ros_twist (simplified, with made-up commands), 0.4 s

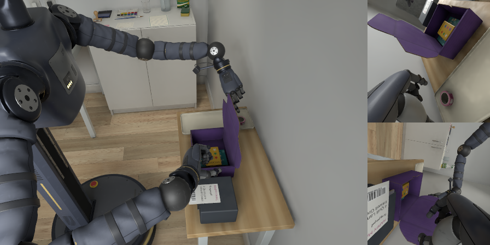R 534 -232 162, 82 29 -50, -33 94 0, 20, tips 15 22 124, 15 71 125, 6 44 75, -10 40 66, -21 39 59. L 687 122 97, 42 -1 -91, -1 100 -1, 66, tips 15 8 124, 15 -101 125, 6 -44 74, -10 -40 66, -22 -39 60. Base. Camera 432 -678 755, 3 73 -68, 100 -8 -4

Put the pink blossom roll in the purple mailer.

right_twist: {linear: {x: 0.000, y: 0.000, z: 0.000}, angular: {x: 0.00, y: 0.00, z: 0.00}}
right_gripper: {position: 0.020}
right_thumb: {thumb_x: 0.000, thumb_y: 0.000, thumb_z: 0.000}
right_index: {index_x: 0.000, index_y: 0.000, index_z: 0.000}
right_middle: {middle_x: 0.000, middle_y: 0.000, middle_z: 0.000}
right_ring: {ring_x: 0.000, ring_y: 0.000, ring_z: 0.000}
right_little: {little_x: 0.000, little_y: 0.000, little_z: 0.000}
left_twist: {linear: {x: 0.035, y: -0.010, z: -0.071}, angular: {x: 0.00, y: 0.00, z: 0.00}}
left_gripper: {position: 0.041}
left_thumb: {thumb_x: 0.001, thumb_y: -0.038, thumb_z: -0.002}
left_index: {index_x: 0.000, index_y: 0.026, index_z: -0.002}
left_middle: {middle_x: 0.000, middle_y: 0.000, middle_z: 0.000}
left_ring: {ring_x: 0.000, ring_y: 0.000, ring_z: 0.000}
left_little: {little_x: 0.000, little_y: 0.000, little_z: 0.000}
cmd_vel: {linear: {x: 0.000, y: 0.000}, angular: {z: 0.000}}
